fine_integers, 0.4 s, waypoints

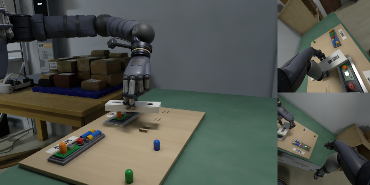R 446 -63 297, 0 0 -100, 100 0 0, 96, tips 15 -12 123, 21 106 124, 4 106 125, -13 107 122, -28 104 102. L 603 227 88, 0 0 -100, -36 93 0, 42, tips 15 -18 124, 24 -75 125, 7 -75 125, -10 -43 56, -22 -42 51. Camera 999 -323 286, -55 80 -24, 83 56 -3
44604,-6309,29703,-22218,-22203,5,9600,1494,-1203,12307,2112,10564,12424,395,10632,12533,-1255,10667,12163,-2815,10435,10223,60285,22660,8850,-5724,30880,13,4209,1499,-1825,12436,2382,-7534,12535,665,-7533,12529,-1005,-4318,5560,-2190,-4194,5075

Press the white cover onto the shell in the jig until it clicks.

44551,-6252,29708,-22222,-22200,1,9600,1492,-1200,12307,2113,10562,12425,393,10631,12533,-1256,10666,12164,-2816,10434,10224,58312,24359,8806,2622,31301,76,2817,1781,-4707,11655,2271,-6025,12248,570,-6020,12109,-1018,-4346,5544,-2151,-4193,5071
